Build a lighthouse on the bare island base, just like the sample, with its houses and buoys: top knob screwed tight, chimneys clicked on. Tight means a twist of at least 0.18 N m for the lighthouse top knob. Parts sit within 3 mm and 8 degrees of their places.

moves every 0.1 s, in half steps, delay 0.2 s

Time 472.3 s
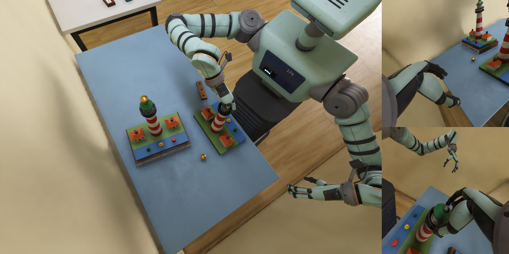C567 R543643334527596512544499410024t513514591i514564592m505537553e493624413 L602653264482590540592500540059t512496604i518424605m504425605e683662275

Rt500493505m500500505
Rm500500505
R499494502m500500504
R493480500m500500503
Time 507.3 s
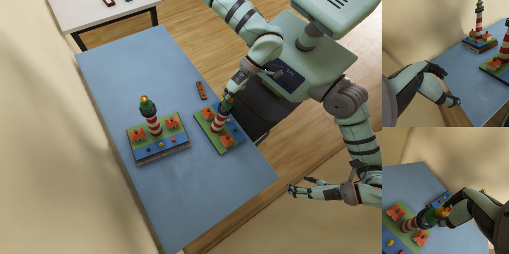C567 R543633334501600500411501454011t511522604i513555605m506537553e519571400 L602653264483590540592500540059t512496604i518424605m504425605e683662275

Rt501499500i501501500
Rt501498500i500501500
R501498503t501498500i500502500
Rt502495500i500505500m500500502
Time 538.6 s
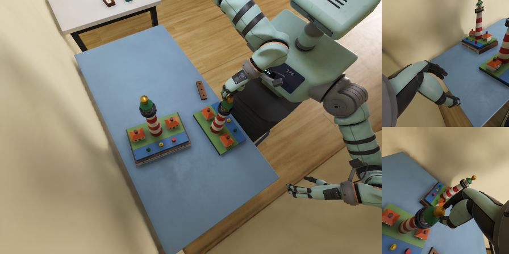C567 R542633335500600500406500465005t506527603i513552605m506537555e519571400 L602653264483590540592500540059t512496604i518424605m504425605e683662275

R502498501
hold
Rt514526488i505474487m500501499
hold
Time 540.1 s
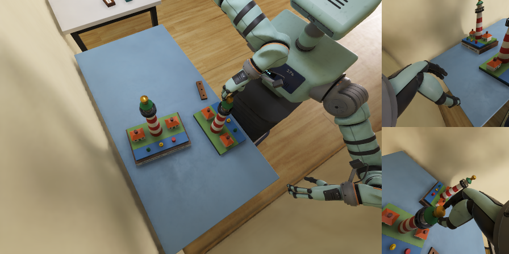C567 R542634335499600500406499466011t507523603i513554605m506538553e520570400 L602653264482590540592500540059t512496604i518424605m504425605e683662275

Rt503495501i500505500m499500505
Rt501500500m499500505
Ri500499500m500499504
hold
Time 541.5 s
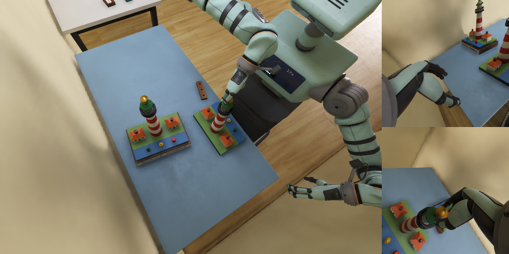C567 R543633334500600500445500417017t513518604i513560605m505537562e504588409 L602653264482590540592500540059t512496604i518424605m504425605e683662275

Rt500504500i500496499
R501500503500500500500t501514496i502487495m500500498
R501500503500506500500t502525490i504476489m500500497
R502498501500520500500t503528488i505473487
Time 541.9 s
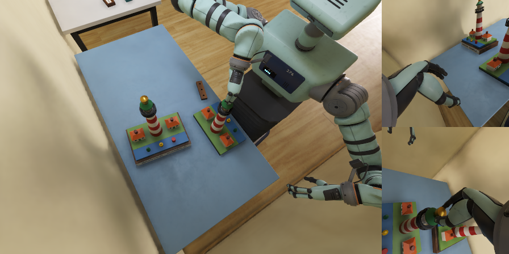C567 R543633334499600500469500405013t513521605i513556606m505537562e500594411 L602653264482590540592500540059t512496604i518424605m504425605e683662275

R502498501500538500500t503530487i505472487m500500497
R503498502500554500500
R502496501500564500500t506530488m500500497
R502496501500570500500t509529488
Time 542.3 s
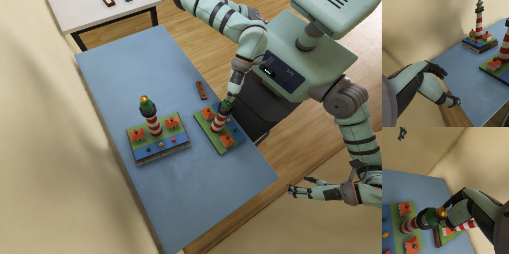C567 R543633334500600500454500411010t511523604i513554605m505537559e503590409 L602653264482590540592500540059t512496604i518424605m504425605e683662275

R502498501499570502500
R501496503499562502500t514529488m500500498
R499496504500550500500
R501496506500530500500t519529488i503475488m500500498
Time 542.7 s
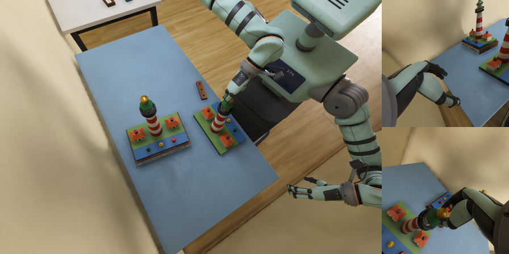C567 R543633333500600500417500444009t503524603i514553605m505537556e514576402 L602653263482590540592500540059t512496604i518424605m504425605e683662275

R501496506
Rt521530487m500501498
hold
Rt514523493i502480492
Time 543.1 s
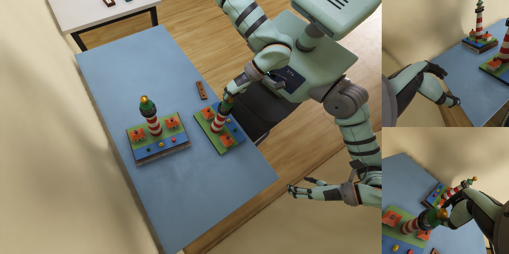C567 R543633333500600500406500466008t502524603i515552604m505537554e521570399 L602653264482590540592500540059t512496604i518424605m504425605e683662275

Rt506508499i500493498m500499501
Rt499499500i496501500
Rt498498500i494503500
R502498501500502500500t499497500i498501500
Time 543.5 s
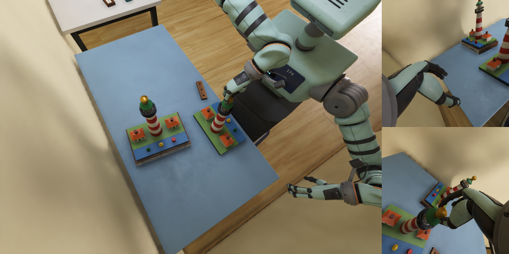C567 R543633334500600499406500466008t503524603i521553605m505537553e521570399 L602653264482590540592500540059t512496604i518424605m504425605e683662275

R501498506500502500500t501497500i499502500
Rt503493500i499506500m500500501
Rt507492501i499510500m500500505
R501496503500502500500t508495501i497510500m500499506
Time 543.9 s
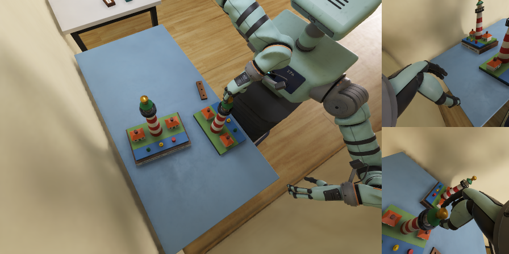C567 R543633333500600500406500467015t502519603i516557605m505537554e521570398 L602653264482590540592500540059t512496604i518424605m504425605e683662275

Rt507498501i497504500m500500505
Rt505500501i498499500m500500504
hold
Rm500500502
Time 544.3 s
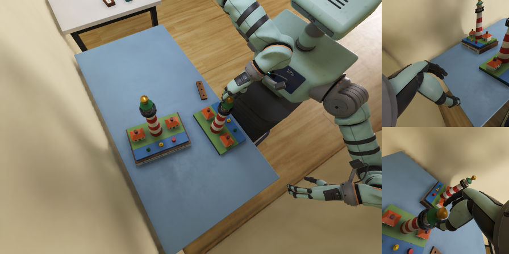C567 R543633333500600500405500468024t510514604i513565605m505536560e522569398 L602653264482590540592500540059t512496604i518424605m504425605e683662275

hold
Rt501500500
R501498503500488500500t501501500i500499500
R499498504500468500500e462532513
R498498506500454500500
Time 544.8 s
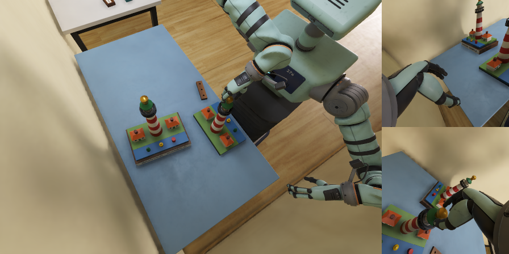C567 R543633333500600500406500466023t512515605i513563605m505536562e522569398 L602653264482590540592500540059t512496604i518424605m504425605e683662275

R497498505498448499500
R499498504498448499500t500506500i500495500
R501496506500450500500t500512500i500489500
R501498506500464500500t500512500i500488500
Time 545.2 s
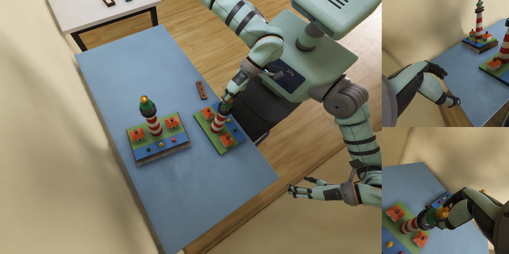C567 R543633333500600500423500436021t513516605i513562605m505536562e512577403 L602653264482590540592500540059t512496604i518424605m504425605e683662275

R501498503t500505499i500496499
R501498503500500500500t501514495i502487495m500500498
R501498503500504500500t502525489i504476489m500500497
R501498503500504500500t503529487i505473487
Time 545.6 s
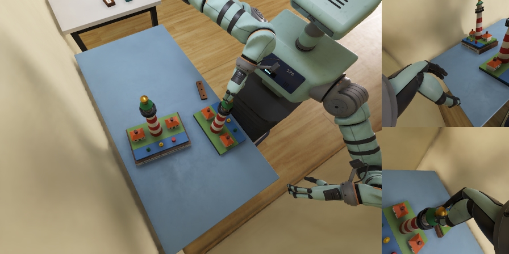C567 R543633334499600500438499421012t513522605i513556606m505536562e506584407 L602653264482590540592500540059t512496604i518424605m504425605e683662275

Rt503530487i503472487m500500497
R502496501500502500500m500500497
hold
Rt504527489i503476489m500500497
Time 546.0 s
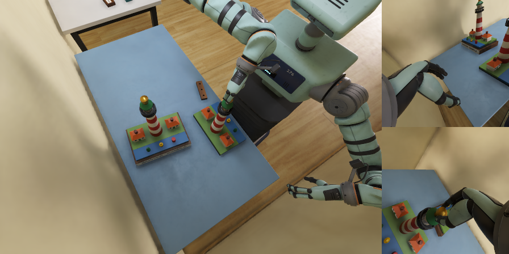C567 R543633334499600500436500423010t512523604i514555605m505536558e507583406 L602653264482590540592500540059t512496604i518424605m504425605e683662275

Rt504519494i502483494
Rt504520494i502482494m500500498
R498496503500510500500t504524491i502478491m500500498
R501498503500530500500t503518495i501484495
R502498501500542500500i503485495m500501498
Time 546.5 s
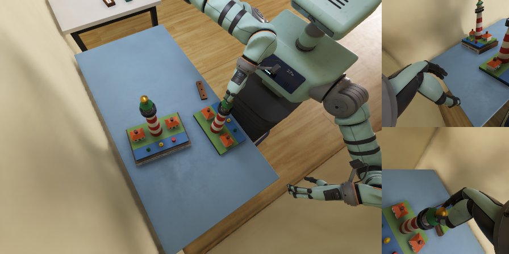C567 R543633334500600500435500424010t513523604i514555605m505536555e508583406 L602653264482590540592500540059t512496604i518424605m504425605e683662275

R501496503500546500500t505520493i503482494
R499496504500536500500t508524491i503479492e528476478
R501496503499518502500t510526490i503477490
Rt511529488i503474488
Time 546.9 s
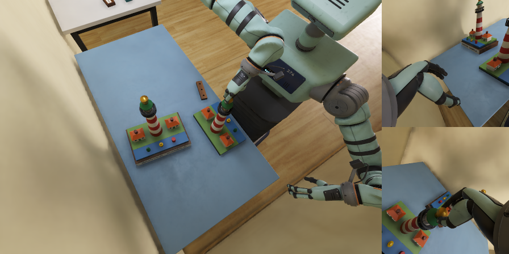C567 R543633333500600500418500443011t508523604i514555605m505537553e514576402 L602653264482590540592500540059t512496604i518424605m504425605e683662275

Rt512530487i504473488
Ri504474488
R498496503500510500500t512530487i503473488
R499498502500530500500
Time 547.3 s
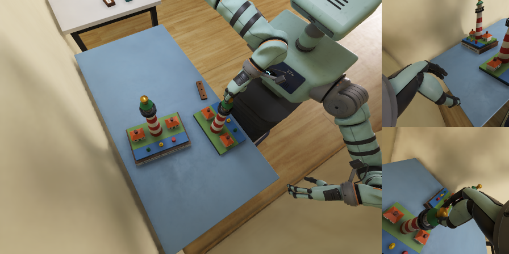C567 R543633333499600500414499450010t508524604i515554605m505537552e515574401 L602653264482590540592500540059t512496604i518424605m504425605e683662275

R499496504500532500500
R499496504500518500500t515531486i504474488
hold
hold
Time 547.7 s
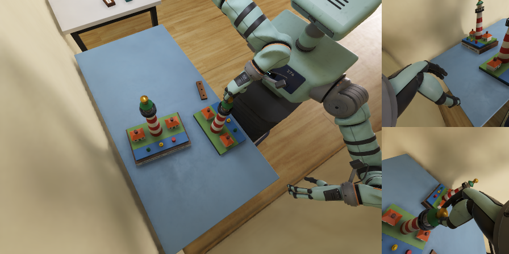C567 R543633333499600500407500463010t505524604i514554605m505537552e520571399 L603653263482590540592500540059t512496604i518424605m504425605e683662275

hold
R499498504500500500500t518531486i504475488
hold
hold
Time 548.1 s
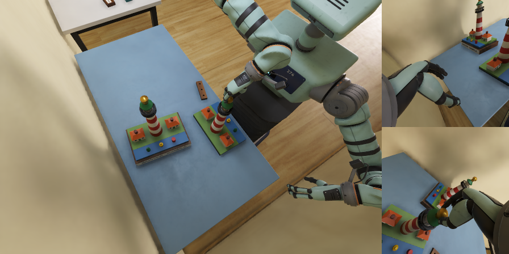C567 R543633333499600500406499465009t505523604i514554605m505537552e520571398 L602653264482590540592500540059t512496604i518424605m504425605e683661275

hold
R501498503500500500500t518532485i504476489
hold
hold
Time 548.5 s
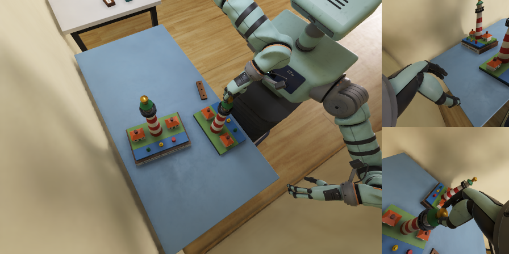C567 R543633333499600500406499465010t507523604i513553605m505537552e520571398 L602653264482590540592500540059t512496604i518424605m504425605e683662275

hold
R499496504500504500500t511523492i502482493
R498496506500506500500t504507499i500495499
Rt500499500i500501500
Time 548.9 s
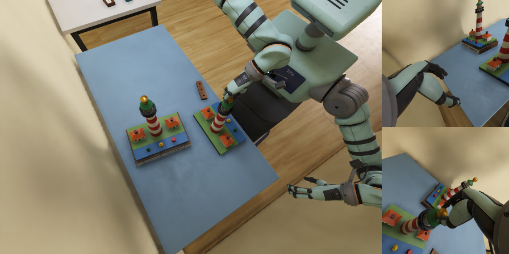C567 R543633333499600500407499464010t509523604i513554605m505537552e520571398 L602653264482590540592500540059t512496604i518424605m504425605e683662275

Rt500499500
R500498507t501499500i500502500
R501498506500502500500t501498500i500502500
Rt501493499i500506500m500500502
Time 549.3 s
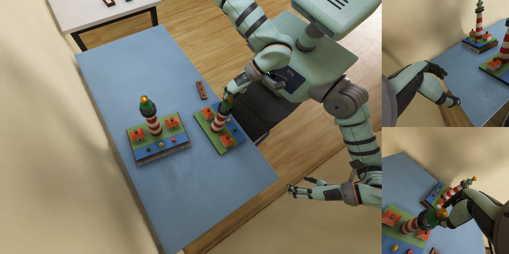C567 R543633333499600500406500466014t508520604i513556605m505537552e521570398 L602653264482590540592500540059t512496604i518424605m504425605e683662275

R501496503500502500500t503493500i500509500m500500505
Rt503496500i500507500m500499507
Ri500502500m500499506
R501498503m500500505
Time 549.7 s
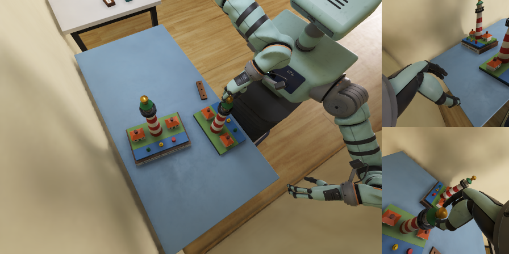C567 R543633333500600500406500467023t510515604i513564605m505537556e521570398 L602653264482590540592500540059t512496604i518424605m504425605e683662275

Rt501501500
Ri499499500
R501496503
R499492504
R498480506
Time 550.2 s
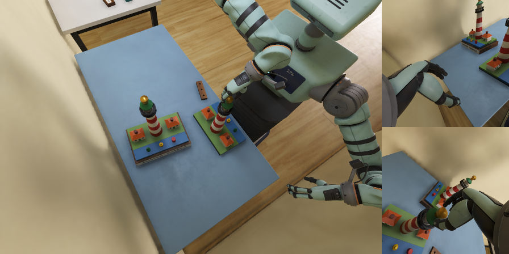C567 R543633333500600500406500467023t512515604i513564605m505537562e521570398 L602653264482590540592500540059t512496604i518424605m504425605e683662275

R497466508498500499500t500499500i500501500
R486458520497494498500
R471456531494488498500t500498500i500502500
R448470547491478496500
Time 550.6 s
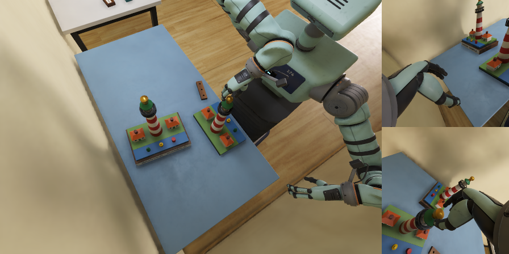C567 R543629334500600500406500467023t512515604i512564605m505537562e521569400 L602653264482590540592500540059t512496604i518424605m504425605e683662275

R429488558487470494500t500497500i500503500
R418508562487470494500
R418522562487470494500t500497500i500502500
R424538557488472492500i500502500
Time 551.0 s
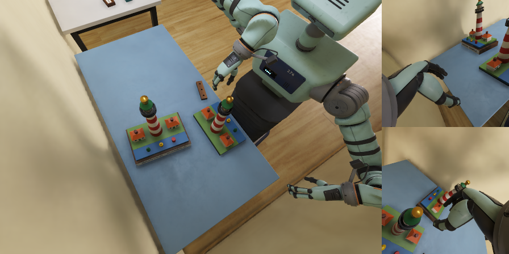C567 R532623342504600493412500452026t512513604i512566605m505537562e510576420 L602653264482590540592500540059t512496604i518424605m504425605e683662275

R428550552490476493500t500498500i500502500
R431558550490478493500t500497500i500503500
R435564548491478492500
R438562547491480492500t501497500i501503500
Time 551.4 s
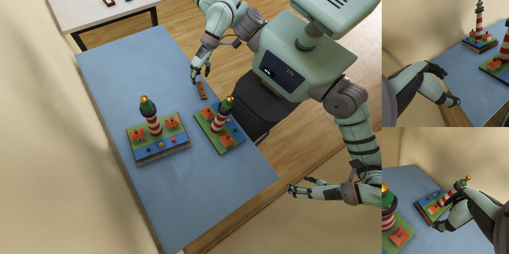C567 R515632354512598486424500435030t512510604i512568605m505537562e504595447 L602653264482590540592500540059t512496604i518424605m504425605e683662275

R444556546490482490500i500502500
R450550544491482489500t501497500i500503500
R457544541491484489500t500498500i500502500
R462536537491486489500t500497500i500503500
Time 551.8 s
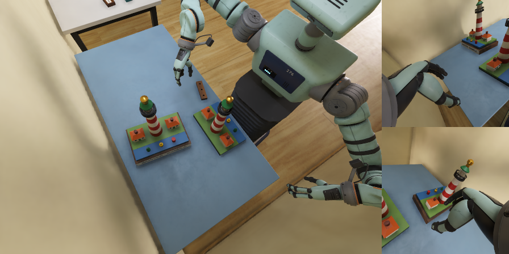C567 R501646364522596481435500424034t513507604i513572605m505537562e511603465 L602653264482590540592500540059t512496604i518424605m504425605e683662275

R466530535491488489500i500502500
R474524531491490492500t500498500i500502500
R481516524495492494500
R490508515498494496500t500499500
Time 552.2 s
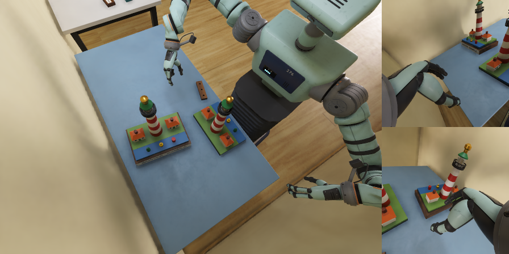C567 R492655372533592478444500417039t513504604i513575605m505537562e515605471 L602653264482590540592500540059t512496604i518424605m504425605e683662275

hold
R503498502500500500500
hold
R502496501
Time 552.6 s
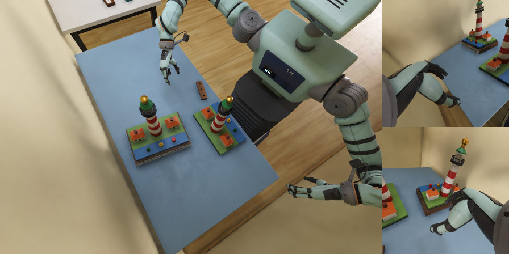C567 R489658376537590477447499415041t513503604i513575605m505537562e515605471 L602653264482590540592500540059t512496604i518424605m504425605e683662275

hold
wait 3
R503498499
hold
hold
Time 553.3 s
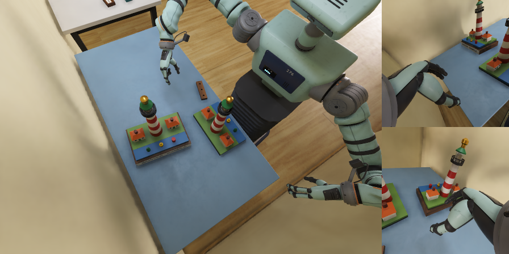C567 R490658376537590477447500415041t513503604i513575605m505537562e515605471 L602653264482590540592500540059t512496604i518424605m504425605e683662275

R503496502
hold
hold
hold
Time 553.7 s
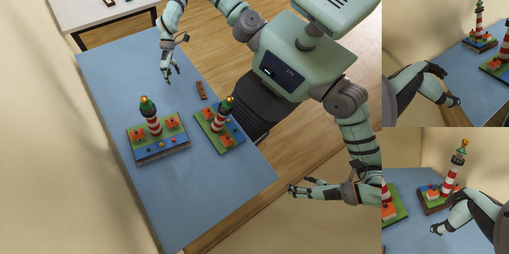C567 R490658375537590477447500415041t513503604i513575605m505537562e515605471 L602653264482590540592500540059t512496604i518424605m504425605e683662275

hold
hold
R502498501
hold
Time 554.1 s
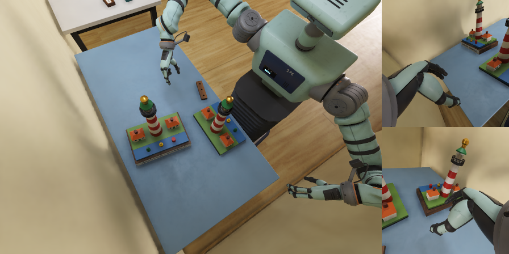C567 R490658375537590477447500415041t513503604i513575605m505537562e515605471 L602653264482590540592500540059t512496604i518424605m504425605e683662275

hold
hold
hold
hold
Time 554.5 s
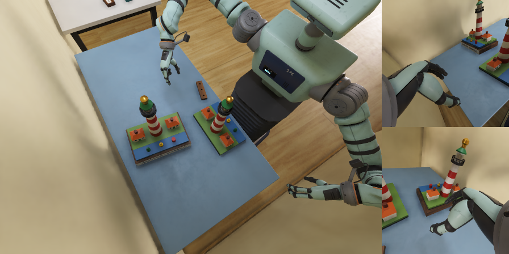C567 R490658375537590477447500415041t513503604i513575605m505537562e515605471 L602653264482590540592500540059t512496604i518424605m504425605e683662275

done
